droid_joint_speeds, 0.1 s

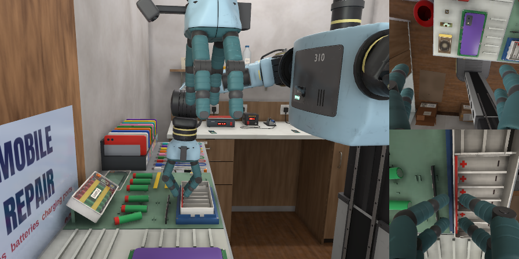R joints 77 30 -92 108 -106 85 84, 416 -57 58, 5 0 -100, -99 10 -5, 12, tips 19 -14 131, 19 14 131, -19 14 131, -19 -14 131. L joints 119 62 -93 112 -68 106 -37, 402 251 314, 0 0 -100, 0 -100 0, 112, tips 19 66 131, 19 -66 131, -19 -66 131, -19 66 131. Torso joints 782. Base. Camera 467 617 351, -12 -97 -20, -99 12 1

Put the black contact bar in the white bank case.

[-0.03, -0.37, 0.18, -1.07, 0.68, 0.27, -0.75, 0.89, 0.000, 0.000, 0.000, 0.000, 0.000, 0.000, 0.000, 0.000, 0.000, 0.000, 0.000, 0.000, 0.00, 0.00, 0.00, 0.00, 0.00, 0.00, 0.00, 0.00, 0.000, 0.000, 0.000, 0.000, 0.000, 0.000, 0.000, 0.000, 0.000, 0.000, 0.000, 0.000, 0.000, 0.000, 0.000, 0.00]
